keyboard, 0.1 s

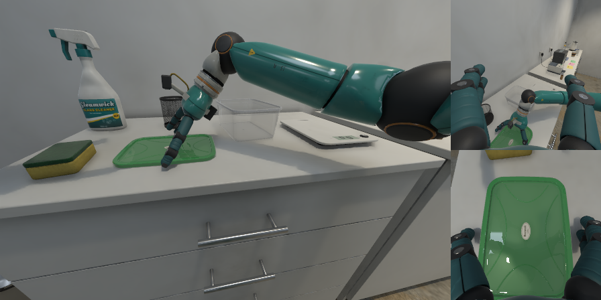R -134 143 331, -61 79 -11, -22 -4 97, 126, tips 0 -91 135, 12 90 137, -12 90 137. L -116 -256 251, 69 7 72, 72 4 -70, 126, tips 0 75 145, 12 -74 147, -12 -74 147. Camera 158, 0 44 90, 100 0 0

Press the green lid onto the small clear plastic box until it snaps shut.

R> f3
